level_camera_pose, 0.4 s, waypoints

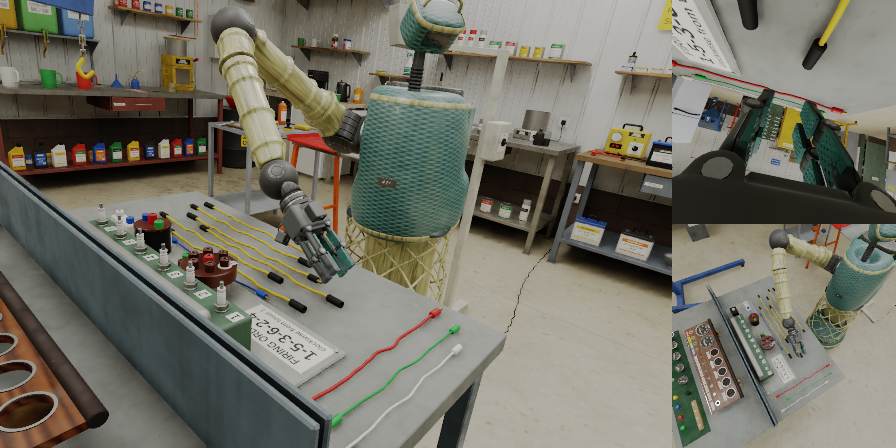R 38 373 779, 60 58 -56, 68 1 73, 34. Base. Camera 467, 4 34 94, 99 -11 0
R510593445560558444568501573034 B500500500

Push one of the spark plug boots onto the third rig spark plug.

R510603449560557445567501574034
